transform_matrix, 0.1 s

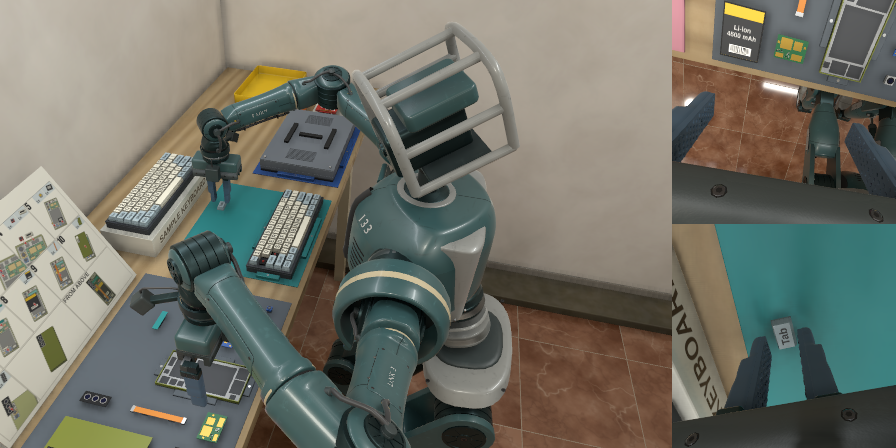R 536 -250 33, 0 0 -100, -100 -10 0, 24. L 289 344 205, 0 0 -100, 0 -100 0, 110. Base. Camera 35 795 887, 14 -76 -64, -97 -22 4
right matrix: 0.098 -0.995 -0.001 0.536 -0.995 -0.098 -0.001 -0.250 0.001 0.001 -1.000 0.033; gripper: 0.024
left matrix: 1.000 0.000 0.002 0.289 0.000 -1.000 -0.001 0.344 0.002 0.001 -1.000 0.205; gripper: 0.110
base: 0.000 0.000 0.000

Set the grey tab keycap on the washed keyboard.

right matrix: 0.097 -0.995 0.001 0.536 -0.995 -0.097 -0.002 -0.250 0.002 -0.001 -1.000 0.025
